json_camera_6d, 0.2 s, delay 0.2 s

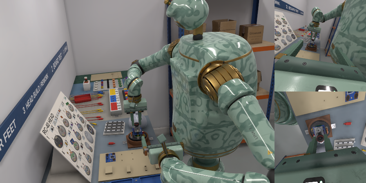R -4 157 1243, 6 93 37, -99 11 -10, 24. L 82 173 921, -13 -36 92, 99 -11 10, 110. Base. Camera 718, -7 -93 -37
{"right": {"position": [-0.004, 0.157, 1.243], "rotation": [0.130, 0.356, -0.926, -0.989, 0.107, -0.098], "gripper": 0.024}, "left": {"position": [0.082, 0.173, 0.921], "rotation": [-0.066, -0.928, -0.368, 0.989, -0.110, 0.099], "gripper": 0.110}, "base": [0.000, 0.000, 0.000]}

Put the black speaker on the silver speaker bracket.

{"right": {"position": [-0.003, 0.166, 1.246], "rotation": [0.130, 0.353, -0.927, -0.989, 0.112, -0.096], "gripper": 0.021}, "left": {"position": [0.082, 0.173, 0.922], "rotation": [-0.065, -0.928, -0.368, 0.989, -0.108, 0.100], "gripper": 0.110}, "base": [0.000, 0.000, 0.000]}
